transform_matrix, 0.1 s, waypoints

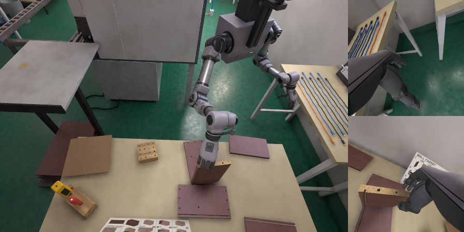R 575 -554 1064, 0 7 -100, 75 -66 -5, 40, tips 15 19 124, 23 74 126, 5 75 125, -13 75 122, -34 75 109. L 338 354 827, -21 -3 -98, -97 -13 21, 96, tips 15 12 123, 26 -104 125, 5 -106 125, -16 -106 122, -40 -102 103. Base. Camera 796 -880 1855, -54 29 -79, 43 90 3
right matrix: 0.663 0.749 -0.004 0.575 0.747 -0.661 0.074 -0.554 0.053 -0.052 -0.997 1.064; gripper: 0.040; thumb: 0.015 0.019 0.124; index: 0.023 0.074 0.126; middle: 0.005 0.075 0.125; ring: -0.013 0.075 0.122; little: -0.034 0.075 0.109
left matrix: 0.130 -0.969 -0.209 0.338 -0.991 -0.128 -0.026 0.354 -0.001 0.210 -0.978 0.827; gripper: 0.096; thumb: 0.015 0.012 0.123; index: 0.026 -0.104 0.125; middle: 0.005 -0.106 0.125; ring: -0.016 -0.106 0.122; little: -0.040 -0.102 0.103
base: 0.000 0.000 0.000

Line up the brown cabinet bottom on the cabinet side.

right matrix: 0.494 0.869 -0.023 0.583 0.869 -0.493 0.042 -0.544 0.025 -0.041 -0.999 1.061; ring: -0.014 0.075 0.122
left matrix: 0.130 -0.969 -0.208 0.338 -0.991 -0.128 -0.026 0.354 -0.001 0.210 -0.978 0.828; index: 0.026 -0.105 0.124; little: -0.040 -0.101 0.103
base: 0.000 -0.001 0.000
